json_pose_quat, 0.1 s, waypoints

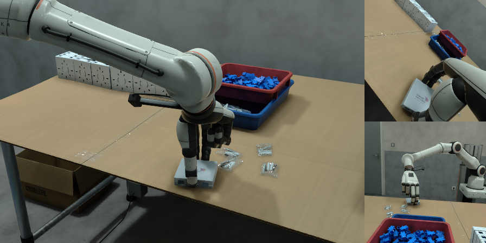R 482 -571 28, 1 -1 -100, 95 31 0, 80, tips 21 13 176, 33 114 178, 9 114 178, -14 61 80, -31 59 72. Camera -267 -973 529, 79 46 -42, 49 -87 -2
{"arm": {"position": [0.482, -0.571, 0.028], "rotation": [0.006, 0.587, 0.809, -0.003], "gripper": 0.080, "thumb": [0.021, 0.013, 0.176], "index": [0.033, 0.114, 0.178], "middle": [0.009, 0.114, 0.178], "ring": [-0.014, 0.061, 0.080], "little": [-0.031, 0.059, 0.072]}}

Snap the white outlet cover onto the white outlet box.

{"arm": {"position": [0.482, -0.571, 0.032], "rotation": [0.002, 0.594, 0.804, -0.003], "gripper": 0.066, "thumb": [0.023, 0.043, 0.173], "index": [0.032, 0.099, 0.176], "middle": [0.008, 0.099, 0.175], "ring": [-0.014, 0.061, 0.079], "little": [-0.030, 0.059, 0.073]}}
